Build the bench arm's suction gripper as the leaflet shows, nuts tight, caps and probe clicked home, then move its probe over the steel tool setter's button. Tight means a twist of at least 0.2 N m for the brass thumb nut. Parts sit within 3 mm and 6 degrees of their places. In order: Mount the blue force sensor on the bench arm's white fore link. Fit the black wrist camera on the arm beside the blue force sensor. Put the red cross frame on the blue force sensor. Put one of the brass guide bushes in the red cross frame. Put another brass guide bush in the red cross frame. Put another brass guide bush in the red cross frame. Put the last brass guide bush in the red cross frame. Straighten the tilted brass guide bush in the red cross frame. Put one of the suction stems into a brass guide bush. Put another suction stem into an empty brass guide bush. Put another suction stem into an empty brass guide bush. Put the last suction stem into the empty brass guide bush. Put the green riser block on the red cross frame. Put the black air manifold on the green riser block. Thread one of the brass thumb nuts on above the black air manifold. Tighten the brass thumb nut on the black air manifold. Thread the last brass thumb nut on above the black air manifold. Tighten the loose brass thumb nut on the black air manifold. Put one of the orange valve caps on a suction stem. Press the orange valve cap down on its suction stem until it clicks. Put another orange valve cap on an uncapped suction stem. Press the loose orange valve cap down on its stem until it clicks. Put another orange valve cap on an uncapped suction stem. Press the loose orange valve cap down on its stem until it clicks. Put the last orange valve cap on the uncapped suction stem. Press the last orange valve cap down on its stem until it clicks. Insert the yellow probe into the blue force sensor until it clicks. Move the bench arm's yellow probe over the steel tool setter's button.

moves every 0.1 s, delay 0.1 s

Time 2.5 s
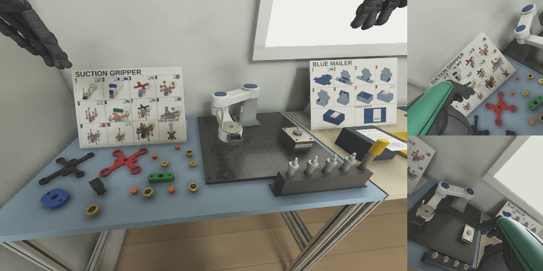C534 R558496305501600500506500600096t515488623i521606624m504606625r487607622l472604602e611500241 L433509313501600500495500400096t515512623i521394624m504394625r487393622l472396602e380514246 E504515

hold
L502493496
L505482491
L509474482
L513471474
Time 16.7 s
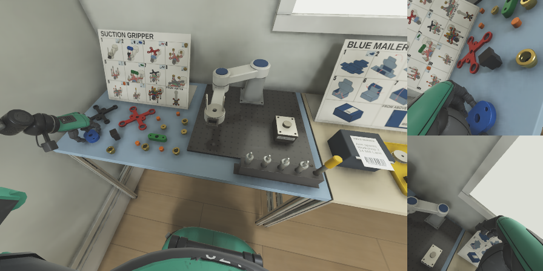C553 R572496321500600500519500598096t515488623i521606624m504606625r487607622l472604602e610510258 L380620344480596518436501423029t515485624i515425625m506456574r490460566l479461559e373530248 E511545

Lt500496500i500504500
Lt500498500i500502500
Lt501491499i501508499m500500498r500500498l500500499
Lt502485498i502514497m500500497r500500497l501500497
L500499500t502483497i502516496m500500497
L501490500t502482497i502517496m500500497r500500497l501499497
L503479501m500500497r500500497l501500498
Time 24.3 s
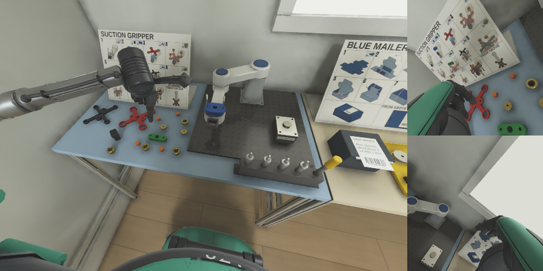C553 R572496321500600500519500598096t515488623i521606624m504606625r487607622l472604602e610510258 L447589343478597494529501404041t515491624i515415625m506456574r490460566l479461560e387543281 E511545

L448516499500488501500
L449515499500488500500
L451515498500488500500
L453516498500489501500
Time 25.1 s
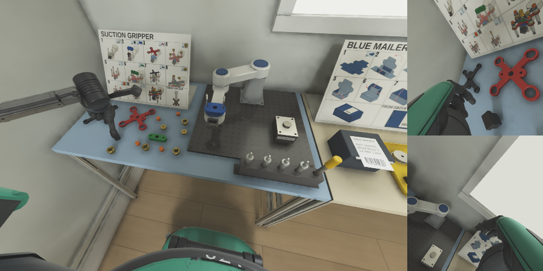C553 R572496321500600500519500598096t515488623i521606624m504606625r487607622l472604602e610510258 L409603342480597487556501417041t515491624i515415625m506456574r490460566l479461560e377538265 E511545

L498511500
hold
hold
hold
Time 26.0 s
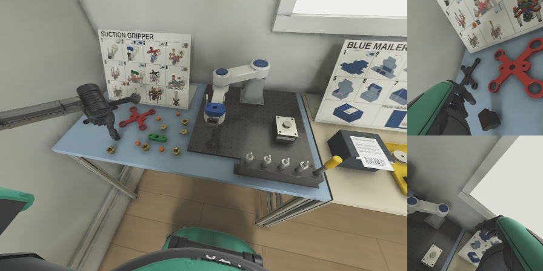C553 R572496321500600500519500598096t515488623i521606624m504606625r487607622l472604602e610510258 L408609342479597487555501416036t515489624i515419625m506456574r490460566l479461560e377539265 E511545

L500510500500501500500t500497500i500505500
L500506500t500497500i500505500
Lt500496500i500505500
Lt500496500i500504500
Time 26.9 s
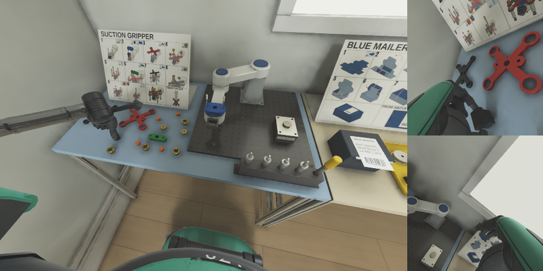C553 R572496321500600500519500598096t515488623i521606624m504606625r487607622l472604602e610510258 L408613342479597487554501416020t515479624i515431625m506456574r490460566l479461560e378540265 E511545

Lt500495500i500504500
Lt500499500i500501500
Lt501494499i501506499m500500499r500500499l500500499
Lt501489497i501511497m500500497r500500497l501500497
Lt501486496i502515496
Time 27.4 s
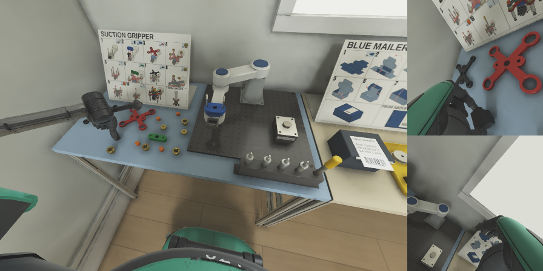C553 R572496321500600500519500598096t515488623i521606624m504606625r487607622l472604602e610510258 L408613342479597487554501416017t515476625i515432626m506456574r490460566l479461560e378540265 E511545

L501498500m500500497r500500497
L503490499500501500500t501485497i502515496m500500497r500500497l501500497
L507481499500504499500m500500497r500500497
L518477498499513497500m500500497r500500497
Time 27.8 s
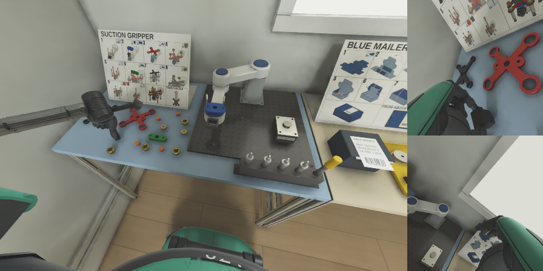C553 R572496321500600500519500598096t515488623i521606624m504606625r487607622l472604602e610510258 L409611342479597488553501415015t515475624i515433625m506456570r490460562l479461556e377539264 E511545

L530477496499522495500m500500497r500500497l500500498
L538479495499527494500
L541482495499528494500m500500497r500499498l500499498
L541484495500529494500
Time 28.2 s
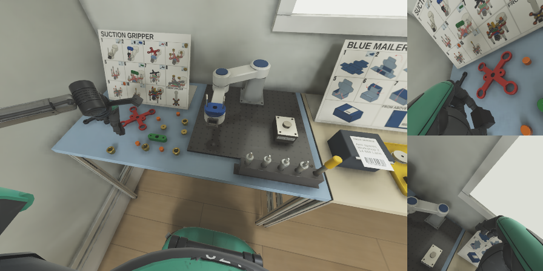C553 R572496321500600500519500598096t515488623i521606624m504606625r487607622l472604602e610510258 L420603341482598492528497404015t515475624i515433625m506456567r491460559l479461553e376536262 E511545

L541484495500529495500
L541484495501529495500m500499498r499499499l500499499
L542484495501530495500
L542484495501530496500
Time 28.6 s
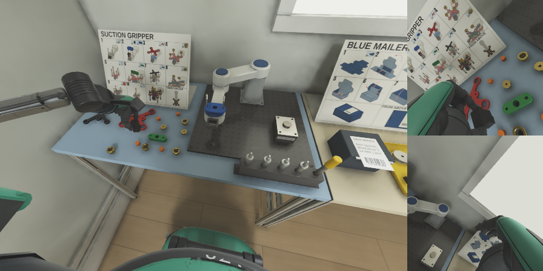C553 R572496321500600500519500598096t515488623i521606624m504606625r487607622l472604602e610510258 L437596339486599499486497401015t515475624i515433625m506456564r491459558l479460552e376534261 E511545

L542484495502529497500r500499499l500499499
L541484495502529497500
L541484495502529498500e506504516
L541484496503529499500r500498499e508502520
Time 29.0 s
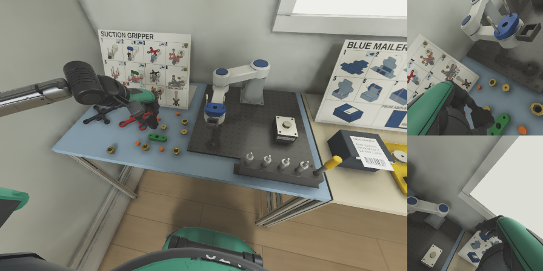C553 R572496321500600500519500598096t515488623i521606624m504606625r487607622l472604602e610510258 L457588337492599507441501419016t515475624i515433625m506455563r490458556l478459551e378537266 E511545

L541484496503529499500e510505522
L541484495503529499500
L541485495503530500500
L541484495504530501500
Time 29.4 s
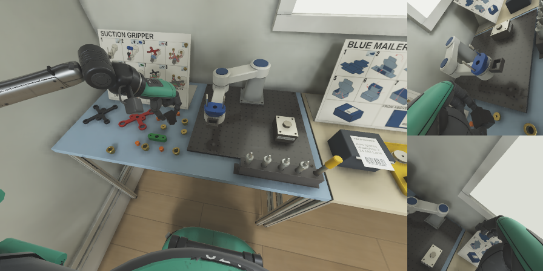C553 R572496321500600500519500598096t515488623i521606624m504606625r487607622l472604602e610510258 L475582335497599514413504451016t515475624i515433625m506455563r490457556l478458551e384539277 E511545

L541484495504529501500
L540485495505528501500
L539486495505527502500e528502530
L535489495505525502500
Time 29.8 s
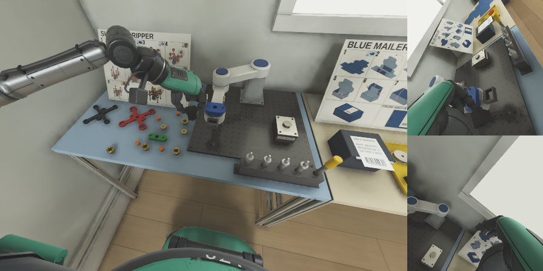C553 R572496321500600500519500598096t515488623i521606624m504606625r487607622l472604602e610510258 L492575333501598520400503491016t515475624i515433625m506455563r490457556l478458551e395542290 E511545

L529494496504521502500
L519504498503513501500
L510512499502507501500
L504510499501503500500
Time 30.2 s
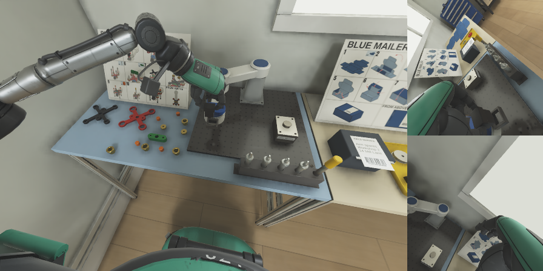C553 R572496321500600500519500598096t515488623i521606624m504606625r487607622l472604602e610510258 L503575332504597525401500517016t515475624i515433625m506455563r490457556l478458551e402543296 E511545

L501503499
hold
hold
L501503499502501499500
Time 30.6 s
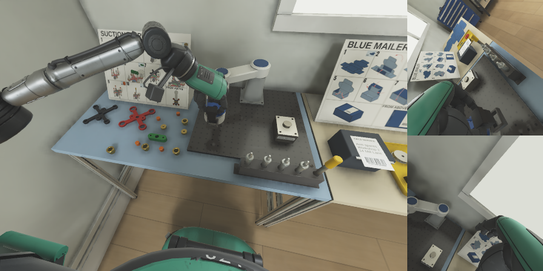C553 R572496321500600500519500598096t515488623i521606624m504606625r487607622l472604602e610510258 L504577332505597525402500519016t515475624i515433625m506455563r490457556l478458551e402544296 E511545

L501507499503502498500
L500509499502502498500
L500509500
L500508500
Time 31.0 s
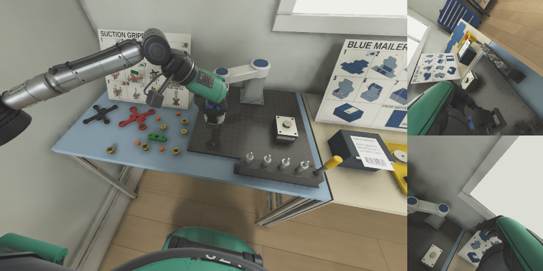C553 R572496321500600500519500598096t515488623i521606624m504606625r487607622l472604602e610510258 L504579332508596528402502521016t515475624i515433625m506455563r490457556l478458551e401545295 E511545

L500507500
L500508500
L500509500
L500509499
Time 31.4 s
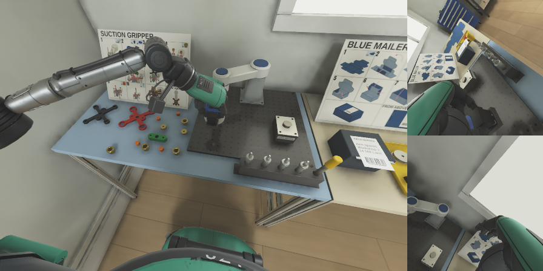C553 R572496321500600500519500598096t515488623i521606624m504606625r487607622l472604602e610510258 L504583332508596528402502521016t515475624i515433625m506455563r490457556l478458551e401547295 E511545

L500509499
L500508500
L500506500
L500503500
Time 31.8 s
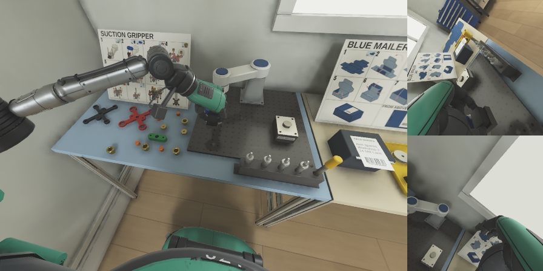C553 R572496321500600500519500598096t515488623i521606624m504606625r487607622l472604602e610510258 L504587332508596528402502521016t515475624i515433625m506455563r490457556l478458551e401548294 E511545

hold
hold
hold
Lt500491498i501507499
Lt500505502i500492502m500501503r500501502l500500501
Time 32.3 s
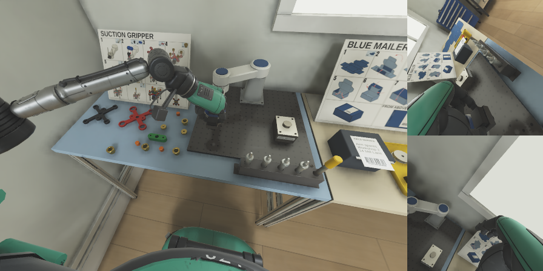C553 R572496321500600500519500598096t515488623i521606624m504606625r487607622l472604602e610510258 L504587332508596528402502521016t515475624i515433625m506455563r490457556l478458551e401548294 E511545

Lt500519502i499474501m500501507r500503503
Lt499533499i499468499m500501509r500502506l501502505
Lt500529497i500474497m500501508l501502507
Lt501519497i501485497m500500505r500501503
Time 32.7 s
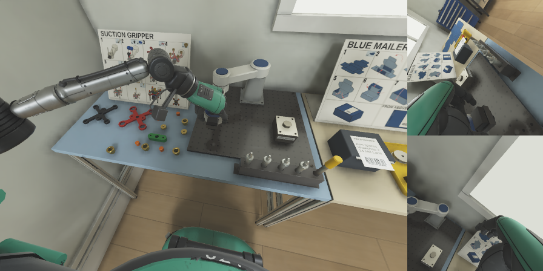C553 R572496321500600500519500598096t515488623i521606624m504606625r487607622l472604602e610510258 L504587332508596528402502521052t514498626i514405626m506457571r490459560l479460554e401548294 E511545

Lt501509498i501492498r500500502
Lr500500502l500500502
Lr500500502
L500499500t500494501i500503501r500500503
L500491500t500488501i500508502
